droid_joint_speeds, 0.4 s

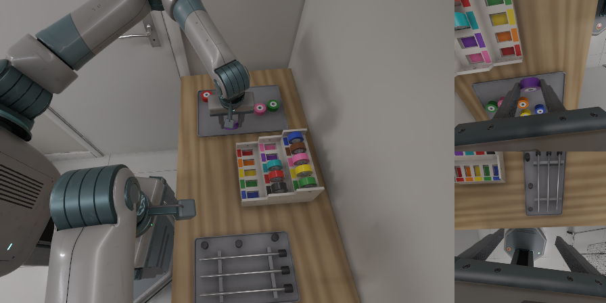R joints 98 17 -79 119 -77 98 -77, 442 -5 1061, 0 0 -100, 0 -100 0, 128. L joints 108 55 -118 112 89 -86 -25, 542 390 928, -5 21 -98, -98 -19 1, 49. Torso joints 689. Base. Camera 600 -58 1556, -8 47 -88, 99 11 -3

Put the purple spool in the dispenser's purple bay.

[0.00, 0.00, 0.00, 0.00, 0.00, 0.00, 0.00, 0.00, -0.16, -0.02, 0.25, -0.49, 0.44, 0.39, -0.51, 0.65, -0.001, 0.000, 0.000, 0.000]
